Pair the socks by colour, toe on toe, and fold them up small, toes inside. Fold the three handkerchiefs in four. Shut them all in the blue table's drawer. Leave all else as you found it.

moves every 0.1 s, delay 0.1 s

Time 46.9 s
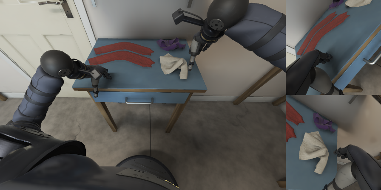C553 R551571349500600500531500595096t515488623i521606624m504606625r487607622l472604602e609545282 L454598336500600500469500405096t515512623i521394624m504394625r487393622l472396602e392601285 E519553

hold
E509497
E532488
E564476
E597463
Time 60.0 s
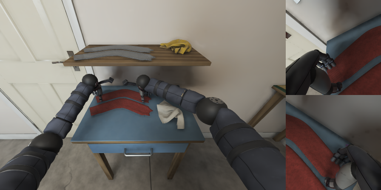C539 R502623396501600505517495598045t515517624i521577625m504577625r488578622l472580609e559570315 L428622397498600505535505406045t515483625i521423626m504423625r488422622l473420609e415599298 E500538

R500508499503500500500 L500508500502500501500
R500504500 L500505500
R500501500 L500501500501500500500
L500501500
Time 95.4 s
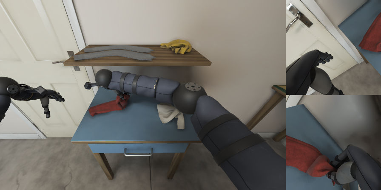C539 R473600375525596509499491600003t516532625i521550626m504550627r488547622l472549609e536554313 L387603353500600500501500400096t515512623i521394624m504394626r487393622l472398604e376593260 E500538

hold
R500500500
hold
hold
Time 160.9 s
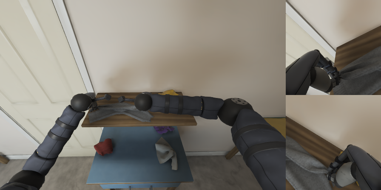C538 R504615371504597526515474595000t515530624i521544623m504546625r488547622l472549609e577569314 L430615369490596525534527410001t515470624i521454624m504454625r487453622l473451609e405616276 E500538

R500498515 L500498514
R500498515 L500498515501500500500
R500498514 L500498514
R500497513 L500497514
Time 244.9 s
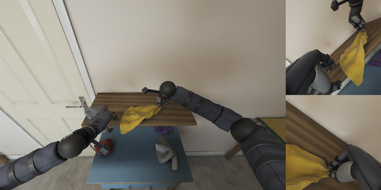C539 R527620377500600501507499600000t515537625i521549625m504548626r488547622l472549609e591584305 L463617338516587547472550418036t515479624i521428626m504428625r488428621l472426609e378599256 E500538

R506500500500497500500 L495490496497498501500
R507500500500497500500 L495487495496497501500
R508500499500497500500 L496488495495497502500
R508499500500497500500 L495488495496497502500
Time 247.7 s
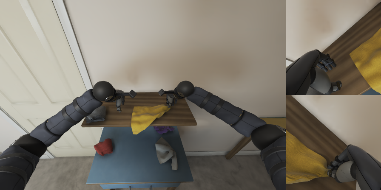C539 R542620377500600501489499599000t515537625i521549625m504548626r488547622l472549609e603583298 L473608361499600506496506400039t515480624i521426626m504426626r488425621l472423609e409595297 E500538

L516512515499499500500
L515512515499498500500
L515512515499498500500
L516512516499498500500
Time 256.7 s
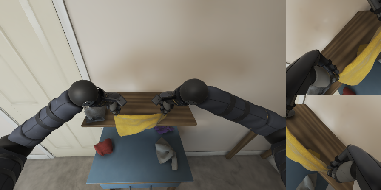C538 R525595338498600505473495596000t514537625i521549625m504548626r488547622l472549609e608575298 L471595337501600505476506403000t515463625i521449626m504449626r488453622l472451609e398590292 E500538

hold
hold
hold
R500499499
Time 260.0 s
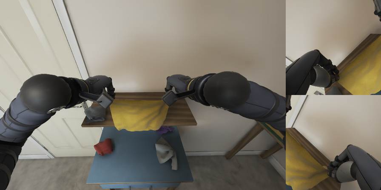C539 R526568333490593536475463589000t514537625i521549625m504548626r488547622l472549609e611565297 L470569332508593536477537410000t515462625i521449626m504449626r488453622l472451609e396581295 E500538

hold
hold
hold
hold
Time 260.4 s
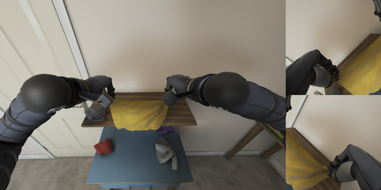C539 R526569333490593535474463589000t514537625i521549625m504548626r488547622l472549609e611565296 L470569332508593536477537410000t515462625i521449626m504449626r488453622l472451609e396581295 E500538

hold
hold
hold
hold
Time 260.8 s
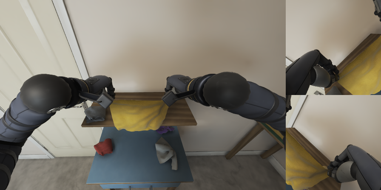C539 R526569333490593535475463589000t514537625i521549625m504548626r488547622l472549609e611565296 L470569332508593536477537410000t515462625i521449626m504449626r488453622l472451609e396581295 E500538

hold
hold
R500511501498500500500 L500511501497500500500
R500523502495500499500 L500523502495500501500
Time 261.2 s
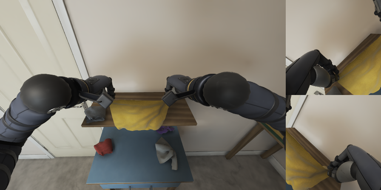C539 R526569333490593535475463589000t514537625i521549625m504548626r488547622l472549609e612566296 L470569332508593536477537410000t515462625i521449626m504449626r488453622l472451609e396582294 E500538

R500529502494500498500 L500529502494500502500
R500529502494500498500 L500529502494500502500
R500529502494500498500e500515497 L500528502494500501500e496509491
R500528502494500498500e499515497 L500528502494500501500
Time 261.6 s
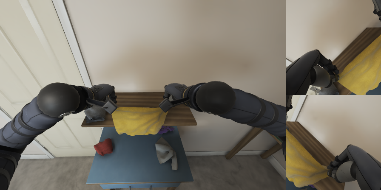C539 R526582334492596527474472592000t514537625i521549625m504548626r488547622l472549609e612572295 L470582332506596527476528407000t515462625i521449626m504449626r488453622l472451609e394587290 E500538

R499528501494500499500 L500528501494500502500
R500528501494500499500 L500528502494500502500
R500528502493500498500 L500528502494500501500
R500527503494500498500 L500527503494500501500
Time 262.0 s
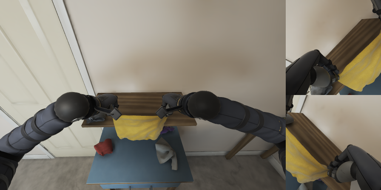C539 R526594334495598518473482595000t514537625i521549625m504548626r488547622l472549609e612578293 L470595333504598518476518405000t515462625i521449626m504449626r488453622l472451609e393592287 E500538

R500523507495500499500 L500523507495500501500
R500519511496500499500 L500519511496500501500
R500517513497500499500 L500517513496500501500
R499517513497500499500 L500517513497500501500
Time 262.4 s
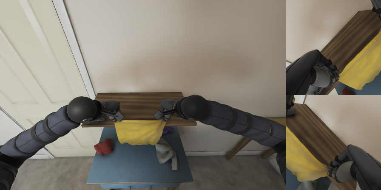C539 R526604338497599510473489596000t514537625i521549625m504548626r488547622l472549609e611581293 L470604336502599511476511404000t515462625i521449626m504449626r488453622l472451609e394595286 E500538

R499517513497500499500 L500517513497500501500
R499516513497500499500 L499517513497499501500
R500516513497500499500 L500516513497500501500
R500516513497500499500 L500515514497500501500
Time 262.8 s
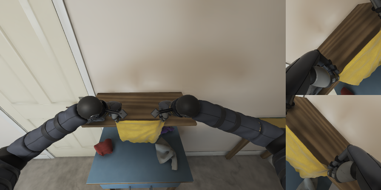C539 R525612343498600505473495596000t514537625i521549625m504548626r488547622l472549609e609583294 L470612342501600505476505403000t515462625i521449626m504449626r488453622l472451609e396597286 E500538

R500511515 L500510516
R500504518499500500500 L500504518
R500501520 L500501519500500500500
R500501520 L500501519499500500500
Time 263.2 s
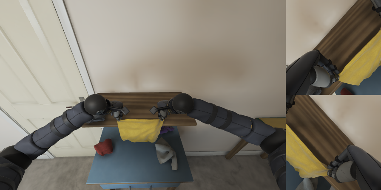C539 R525616350499600502473498596000t514537625i521549625m504548626r488547622l472549609e606583296 L470616349500600503476503403000t515462625i521449626m504449626r488453622l472451609e398597288 E500538

R499501519500500500500 L499502520
R500501519 L500501520
R500501520499500500500 L500501519500500500500
R500502520 L500501519
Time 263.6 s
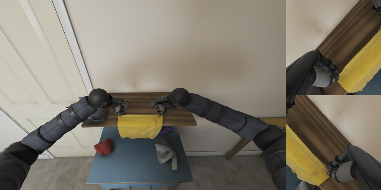C539 R525616359499600502472498596000t514537625i521549625m504548626r488547622l472549609e603583298 L470616358500600502476502403000t515462625i521449626m504449626r488453622l472451609e401597291 E500538

R500502519 L500501519499500500500
R499501519500500500500 L500502519
R500501519 L500502519
R500501519500500500500 L500501519
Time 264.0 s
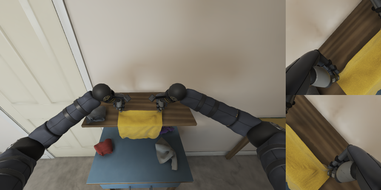C539 R525617367500600500472499596000t514537625i521549625m504548626r488547622l472549609e599582301 L470617366500600500476500403000t515462625i521449626m504449626r488453622l472451609e405596294 E500538

R500502519 L499501520500500501500
R499501519499500500500 L500501519
R499499519e488500507 L500499518500500500500
R500497518 L499497518e506492508
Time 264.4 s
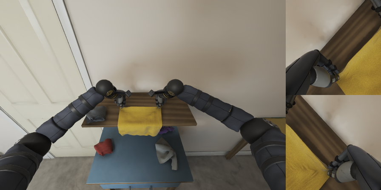C539 R525618376500600499472501596000t514537625i521549625m504548626r488547622l472549609e594581304 L470617375499600500476500403000t515462625i521449626m504449626r488453622l472451609e409594298 E500538

R500496517 L499496517
R500495516 L500496516
R500496516 L500496516
R500496517 L500495517
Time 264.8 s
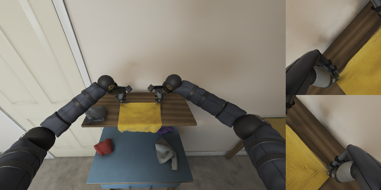C539 R525616383500600499472501596000t514537625i521549625m504548626r488547622l472549609e590579307 L470616382499600500475500403000t515462625i521449626m504449626r488453622l472451609e413590301 E500538

R500496517 L500496517
R500496517 L500496517
R499496517501500500500 L500496517
R500496517 L500496517
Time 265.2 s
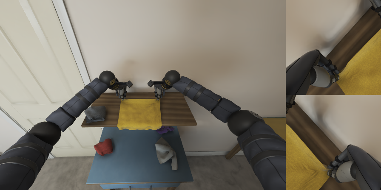C539 R525614392500600499472500596000t514537625i521549625m504548626r488547622l472549609e585577309 L469614391500600500475500403000t515462625i521449626m504449626r488453622l472451609e417587305 E500538

R500496517 L499496517
R500496515 L500496516
R500497509 L500497509
R500499503 L500499502
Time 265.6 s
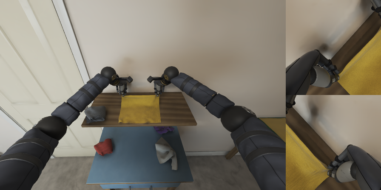C539 R525613398500600500472500596000t514537625i521549625m504548626r488547622l472549609e580575311 L469613397500600500475500403000t515462625i521449626m504449626r488453622l472451609e422584307 E500538

hold
hold
hold
hold
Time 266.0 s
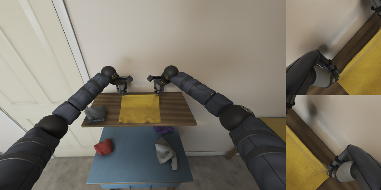C539 R524613398500600500472500596000t514537625i521549625m504548626r488547622l472549609e580575312 L469613397499600500476500403000t515462625i521449626m504449626r488453622l472451609e422584308 E500538

hold
R499497495501500500500 L499497495501500500500
R498493490502500500500 L498493490
R497491487502500500500 L498491487502500499500
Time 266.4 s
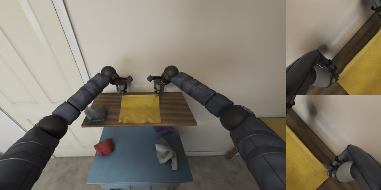C539 R524612397500600501472499596000t514537625i521549625m504548626r488547622l472549609e582575310 L469612395499600501476501403000t515462625i521449626m504449626r488453622l472451609e419585306 E500538

R497491486502500501500 L498491487502500499500
R498491487502500501500 L497491488502500500500
R498492489502500501500 L498492488502500500500
R499495487502500501500 L499495487503500499500
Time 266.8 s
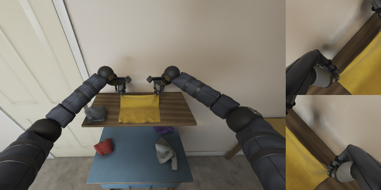C539 R523608392499600504472495596000t514537625i521549625m504548626r488547622l472549609e587575309 L468608391500600505476504403000t515462625i521449626m504449626r488453622l472451609e415586304 E500538

R500497485503500501500e512508493 L500498485503500499500
R501498484503500501500 L500498484503500499500
R500499483503500501500 L500498483504500499500
R500499484504500501500 L500499483504500499500
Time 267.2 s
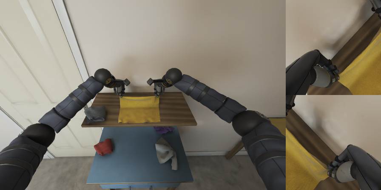C539 R523607385497600509473491596000t514537625i521549625m504548626r488547622l472549609e592578306 L468607384501600510476510403000t515462625i521449626m504449626r488453622l472451609e409590300 E500538

R500500484504500501500 L500500484503500499500
R500503484503500501500 L501503485503500499500e488504491
R501506484503500501500 L500506485503500499500
R500507484 L500507484502500499500
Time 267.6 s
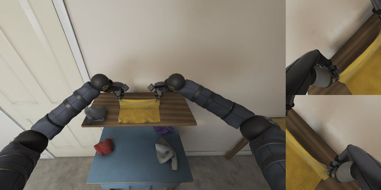C539 R523607379496599515473485595000t514537625i521549625m504548626r488547622l472549609e598581302 L468607377503599515476515404000t515462625i521449626m504449626r488453622l472451609e404592295 E500538

R500507484502499501500 L500507484502500499500
R500507485503499501500 L500508484503500499500
R501509485503500501500 L500508484503500499500
R500510486 L500509486
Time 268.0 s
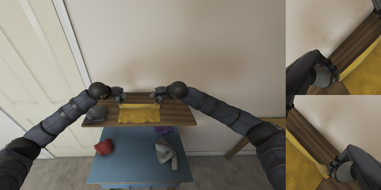C539 R523610372494598519472480594000t514537625i521549625m504548626r488547622l472549609e602584299 L468611371504598519477520405000t515462625i521449626m504449626r488453622l472451609e400596290 E500538

R500511487502500500500 L500511488502501500500
R500511488503500500500 L500512488502501500500
R501512488502500501500 L500512488502500499500
R501511488502500501500 L500511488502500499500
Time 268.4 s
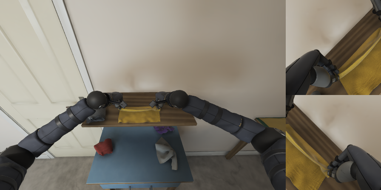C539 R523615366494597522473477593000t514537625i521549625m504548626r488547622l472549609e605587295 L468615365505597522476523406000t515462625i521449626m504449626r488453622l472451609e397599285 E500538

R500511488502500501500 L501511488502500499500
R500512490 L500512490
R500512492 L500512492
R500512492 L500512493
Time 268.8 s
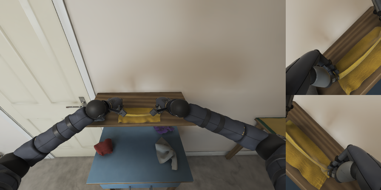C539 R523620362492597524473474593000t514537625i521549625m504548626r488547622l472549609e607590292 L468620361506597525476525406000t515462625i521449626m504449626r488453622l472451609e395602281 E500538

R500511493 L500511493
R500507496 L500507495
L500502498
hold
